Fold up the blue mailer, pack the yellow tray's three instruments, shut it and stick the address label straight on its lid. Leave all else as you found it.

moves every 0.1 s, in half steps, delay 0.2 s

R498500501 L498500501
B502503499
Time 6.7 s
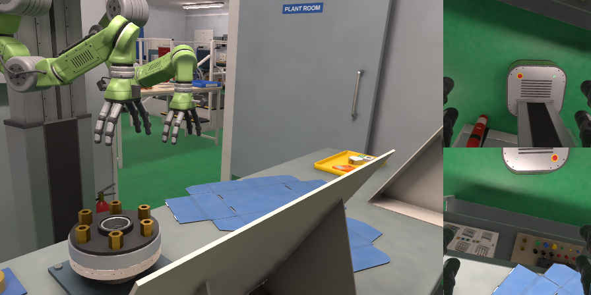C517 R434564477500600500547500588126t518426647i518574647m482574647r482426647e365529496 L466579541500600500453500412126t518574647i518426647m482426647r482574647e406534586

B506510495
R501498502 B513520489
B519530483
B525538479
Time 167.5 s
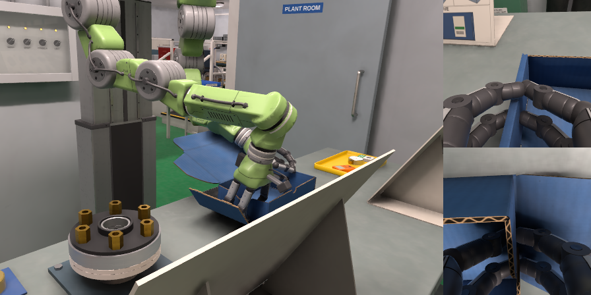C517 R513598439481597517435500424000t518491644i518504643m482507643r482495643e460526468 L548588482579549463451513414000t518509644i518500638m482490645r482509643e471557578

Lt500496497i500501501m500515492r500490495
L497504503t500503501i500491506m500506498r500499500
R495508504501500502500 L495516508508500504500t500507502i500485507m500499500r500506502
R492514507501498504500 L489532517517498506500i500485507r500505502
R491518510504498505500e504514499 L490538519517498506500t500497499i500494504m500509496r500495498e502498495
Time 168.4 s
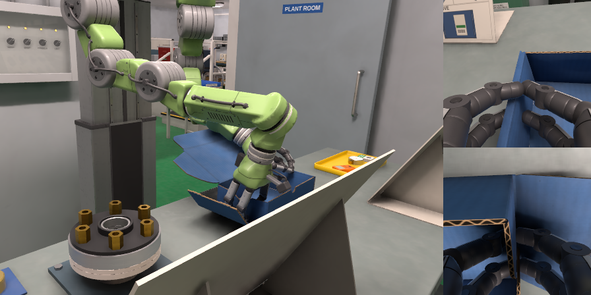C517 R513599440480596517435500424000t518491643i518504642m482507643r482495643e461527468 L547588483578552466451519415000t518509643i518499638m482488645r482513644e471556577

Lt500499499i500499502m500513493r500488495
Lt500506502i500490506m500504498r500498499
Lt500508503i500486508m500499500r500502501
Lm500501500
Lt500496499i500495504m500510496r500492497
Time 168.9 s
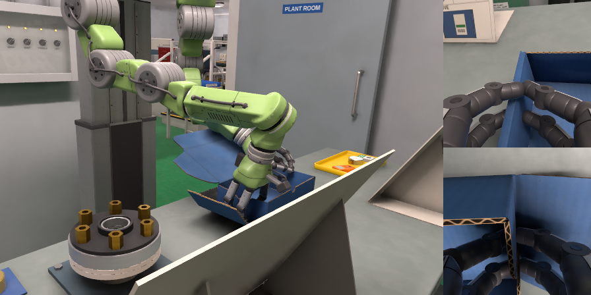C517 R513599440480597517435500424000t518492643i518504642m482507643r482495643e460528468 L547588483578552466451518415000t518511643i518499638m482488645r482513644e471556576

Lt500484492i500508497m500525487r500478489
Lt500477488i500518490m500534479r500469482
Lt500484491i500516492m500531481r500472484
Lt500492496i500507498m500522488r500480490
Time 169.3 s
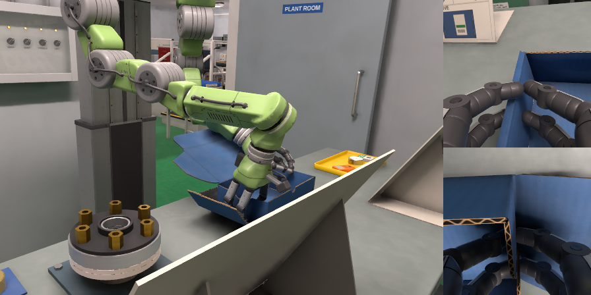C517 R513599440480597517435500424000t518492643i518504642m482507643r482495643e460528468 L547588483578552466451519415000t518510643i518499638m482488645r482513644e471556576

Lt500499500i500498503m500513495r500489496
Lt500506503i500489507m500503499r500499500
Lt500508503i500486508m500500499r500502501
Li500486507m500501499
Lt500496498i500495504m500510496r500492497
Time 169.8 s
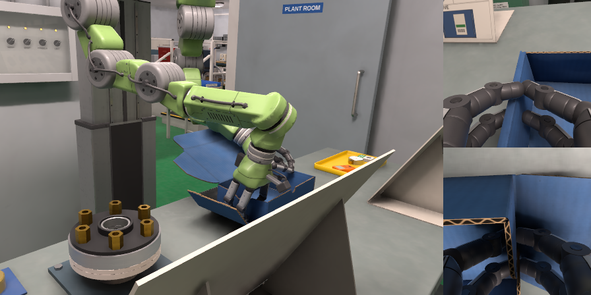C517 R513599440480597517435500424000t518492643i518504642m482507643r482495643e460528468 L547588483578552466451518415000t518511644i518499638m482488646r482513644e471556576

Lt500484492i500508497m500525488r500478489
Lt500477488i500518490m500534480r500469482
Lt500483491
Lt500489494i500511495m500526485r500476487
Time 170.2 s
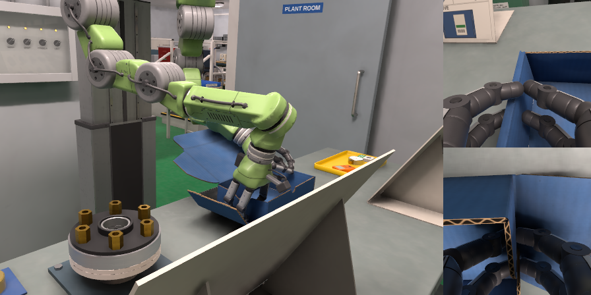C517 R513599440480597517435500424000t518492643i518504642m482507643r482495643e460528468 L547588483578552466451519415000t518510643i518499638m482488645r482512644e471556576

Lt500496498i500503500m500517491r500485493
Lt500503501i500494505m500508497r500494498
L497534514505498507500t500509503i500486508m500499500r500502501
L497532514503498507500
L499530513502498510500t500502501i500489506m500504498r500499500
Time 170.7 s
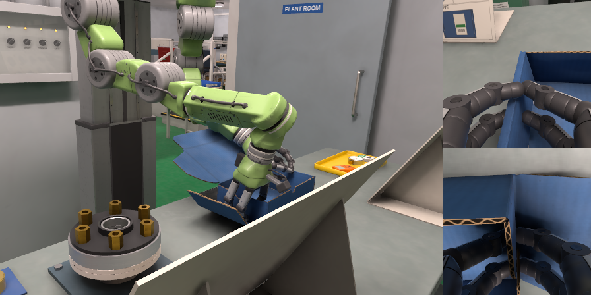C517 R513599440480597517435500424000t518492643i518504642m482507643r482495643e460528468 L547588483578552466451518415000t518511643i518499638m482488645r482513644e471556576

L499528513t500489496i500502501m500518492r500485494
L499528515501498508500t500481492i500510496m500527486r500476488
L499528513499498509500t500480489i500516491m500532481r500471483
Lt500488493i500510495m500525486r500476487
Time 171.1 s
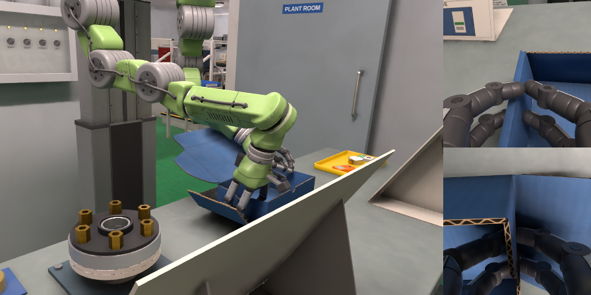C517 R513599440480597517435500424000t518492643i518504642m482507643r482495643e460528468 L547588484577554465450516415000t518511644i518500638m482488645r482513645e471556577

Lt500495497i500501501m500516492r500486493
Lt500502500i500491505m500506497r500495498
Lt500506503i500485508m500499500r500502501
hold
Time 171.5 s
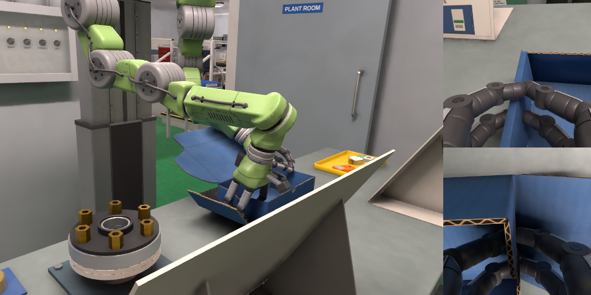C517 R513599440480597517435500424000t518492643i518504642m482507643r482495643e460528468 L547588484576554464450513414000t518511643i518501638m482489645r482513644e471556577

Lt500501501i500488507m500504499r500498500
Lt500489495i500501501m500519492r500484493
Lt500479489i500513493m500531483r500471484
Lt500480489i500516491m500532480r500470482
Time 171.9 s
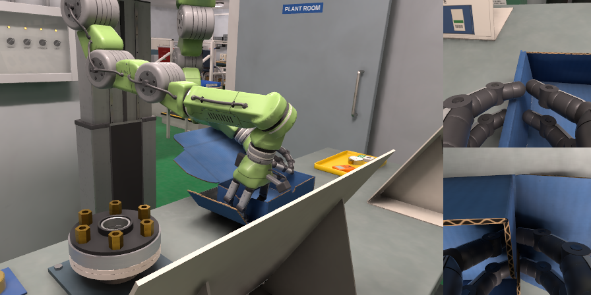C517 R513599440480597517435500424000t518492643i518504642m482507643r482495643e460528468 L547588484576554464450514414000t518515645i518500638m482487645r482513645e471556577

Lt500487493i500510495m500525485r500476487
Lt500494497i500501501m500516492r500485493
Lt500501500i500492505m500507497r500494498
Lt500507502i500484508m500499500r500502501
hold
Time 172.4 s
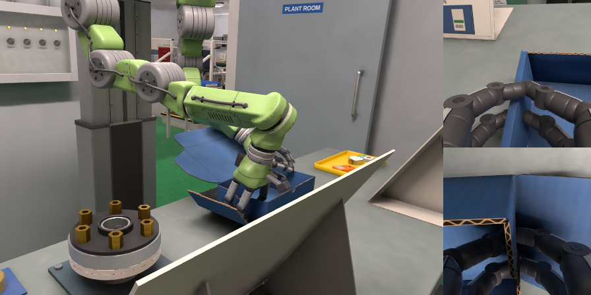C517 R513599440480597517435500424000t518492643i518504642m482507643r482495643e460528468 L547588484576554464450513414000t518511643i518501638m482489645r482513644e471556577

Lt500501500i500489506m500505498r500497499
Lt500487495i500502500m500520491r500482492
Lt500477489i500514492m500532481r500470483
Lt500480490i500515491m500532480r500470482
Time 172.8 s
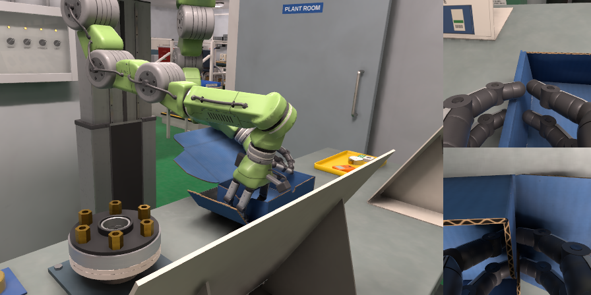C517 R513599440480597517435500424000t518492643i518504642m482507643r482495643e460528468 L547588484576554464450514414000t518515645i518500638m482487645r482513645e471556577

Lt500488494i500509496m500525486r500477488
Lt500495498i500500501m500516493r500486494
Lt500502500i500491505m500506497r500495498
Lt500507502i500484507m500499500r500502501
Lr500502501
Lt500502501i500488507m500504499r500499500
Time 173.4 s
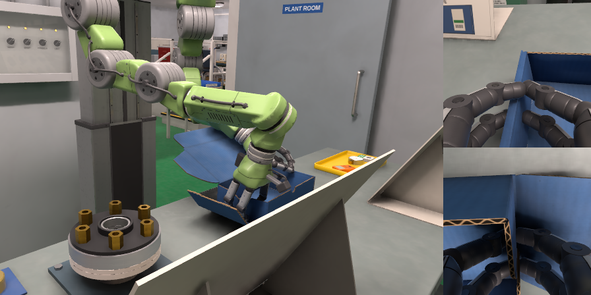C517 R513599440480597517435500424000t518492643i518504642m482507643r482495643e460528468 L547588484576554464450513414000t518512644i518501638m482488645r482513644e471556577

Lt500488496i500501501m500519492r500484493
Lt500478489i500513493m500531482r500471484
Lt500480489i500515491m500532480r500470482
Lt500487493i500509496m500525486r500476487
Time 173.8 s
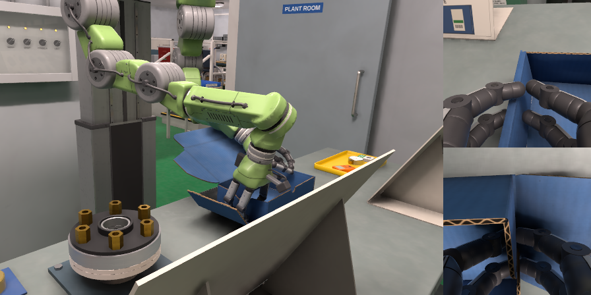C517 R513599440480597517435500424000t518492643i518504642m482507643r482495643e460528468 L547588484576554464450514414000t518513644i518500638m482488645r482513645e471556577

Lt500494497i500501501m500516492r500485493
Lt500501500i500492505m500507497r500494498
Lt500507502i500484508m500499500r500502501
Lr500502501
Lt500502501i500487507m500504499r500499500
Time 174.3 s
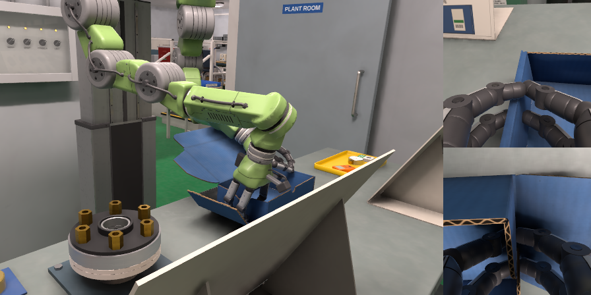C517 R513599440480597517435500424000t518492643i518504642m482507643r482495643e460528468 L547588484576554464450513414000t518512643i518501637m482488645r482513644e471556577

Lt500488496i500501501m500519492r500484493
Lt500478490i500513493m500531483r500471484
Lt500480489i500515491m500532480r500470482
Lt500487493i500509496m500525486r500476487
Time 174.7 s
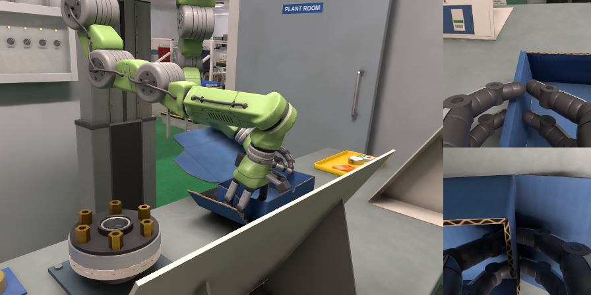C517 R513599440480597517435500424000t518492643i518504642m482507643r482495643e460528468 L547588484576554464450514414000t518513644i518500638m482488645r482513645e471556577

Lt500494497i500501501m500516492r500485493
Lt500501500i500492505m500507497r500494498
Lt500507502i500484508m500499500r500502501
Lr500502501
Lt500502501i500488507m500504499r500499500
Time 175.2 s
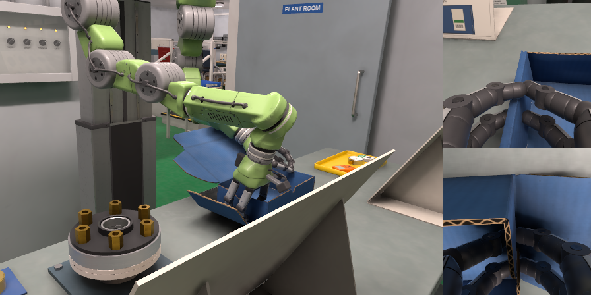C517 R513599440480597517435500424000t518492643i518504642m482507643r482495643e460528468 L547588484576554464450513414000t518511644i518501637m482488645r482512644e471556577

Lt500488496i500501501m500519492r500484493
Lt500478489i500513493m500531482r500471484
Lt500480489i500515491m500532480r500470482
Lt500489494i500507497m500523487r500479489
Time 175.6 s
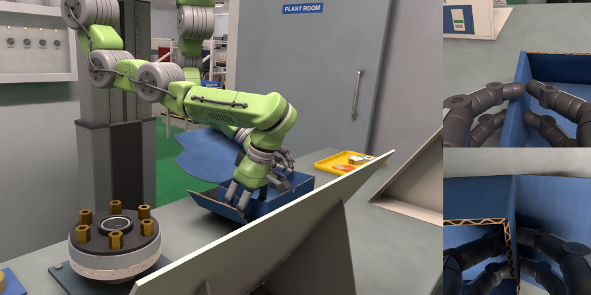C517 R513599440480597517435500424000t518492643i518504642m482507643r482495643e460528468 L547588484576554464450514414000t518513644i518500638m482488645r482513645e471556577

Lt500496498i500498502m500514493r500488494
Lt500503501i500489506m500504498r500497499
Lt500506502i500484508m500499500r500502501
Lr500502501
Lt500497499i500493505m500510496r500493497
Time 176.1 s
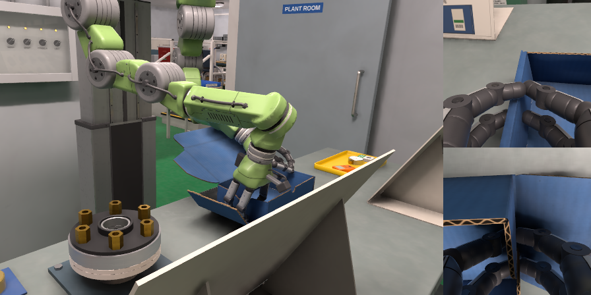C517 R513599440480597517435500424000t518492643i518504642m482507643r482495643e460528468 L547588484576554464450513414000t518513644i518500637m482488645r482513644e471556577

Lt500484493i500506498m500524488r500478489
Lt500477488i500516491m500533480r500469482
Lt500482490i500514492m500531481r500471483
Lt500490495i500506498m500522488r500480490
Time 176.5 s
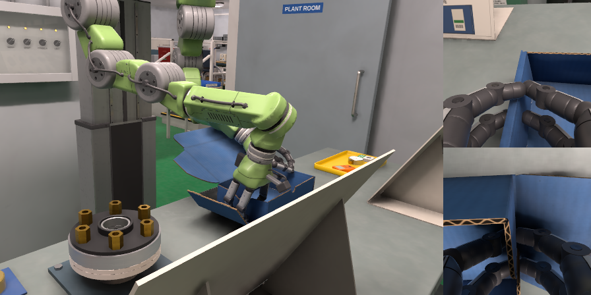C517 R513599440480597517435500424000t518492643i518504642m482507643r482495643e460528468 L547588484576554464450514414000t518511643i518501637m482489645r482512644e471556577

Lt500497499i500498503m500513495r500489496
Lt500504502i500488507m500503499r500499500
Lt500506502i500485508m500499500r500503501
Lr500502501
Lt500494497i500496503m500513494r500490496
Lt500483492i500509496m500526486r500476488
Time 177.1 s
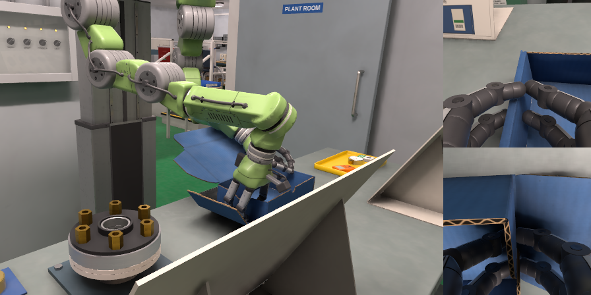C517 R513599440480597517435500424000t518492643i518504642m482507643r482495643e460528468 L547588484576554464450514414000t518515645i518500638m482487646r482514645e471556577

Lt500478489i500516491m500533480r500469482
Lt500485492i500511494m500527484r500474486
Lt500492496i500503500m500518491r500483492
Lt501500499i500494504m500509496r500493497
Lt500507502i500485507m500499500r500503501
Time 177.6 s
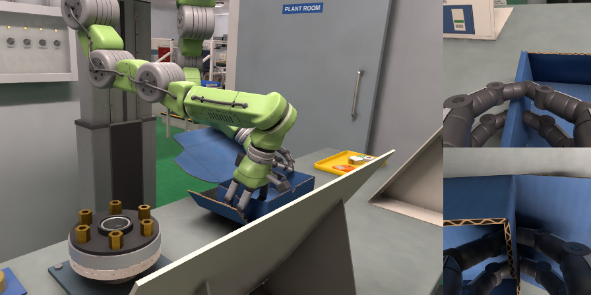C517 R513599440480597517435500424000t518492643i518504642m482507643r482495643e460528468 L547588484576554464450513414000t518510643i518501637m482489644r482512644e471556577

Lt500506502r500502501
Lt500503501i500486507m500502499r500500501
Lt500489496i500500501m500517492r500485493
L498524511t500479490i500512494m500530484r500472485
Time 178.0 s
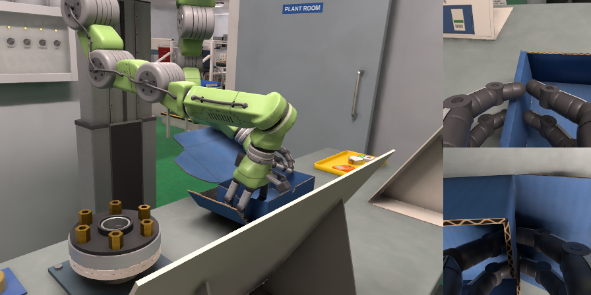C517 R513599440480597517435500424000t518491643i518504642m482507643r482495643e460528468 L547588484576554464450514414001t518517645i518500638m482486645r482514645e471556577

L498522511t500479489i500516491m500532481r500470482
L498520511t500488495i500508497m500524488r500478489
L497516510t500495498i500499502m500514493r500487494
L497514510t500502501i500490506m500505498r500496499
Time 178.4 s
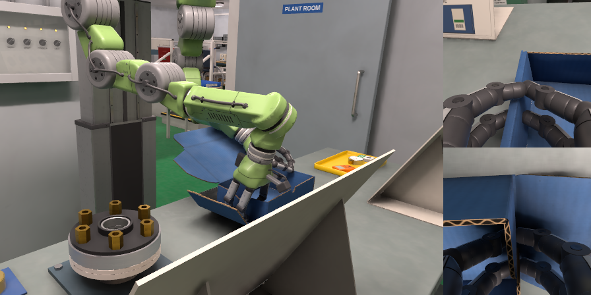C517 R513599440480597517435500424000t518492643i518504642m482507643r482495643e460528468 L547588484576554465450514414000t518510643i518501637m482489644r482512644e471556577

Lt500506502i500484508m500499501r500502501
hold
Lt500499499i500490505m500506497r500495498
Lt500486494i500504499m500521490r500480491
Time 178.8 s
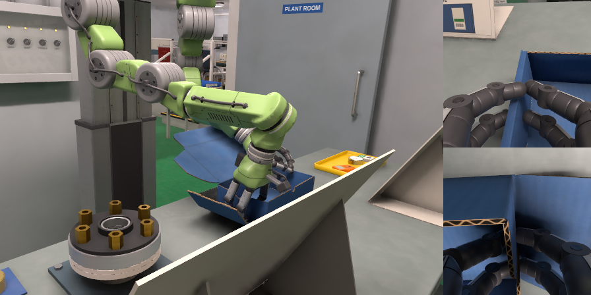C517 R513599440480597517435500424000t518492643i518504642m482507643r482495643e460528468 L547587484576555465450514414000t518515645i518501638m482487646r482514645e471556577

Lt500477488i500515491m500532480r500468482
Lt500481490i500515491m500531481r500469482
Lt500488494i500507496m500523487r500477488
L498514507t500495498i500499502m500514493r500487494
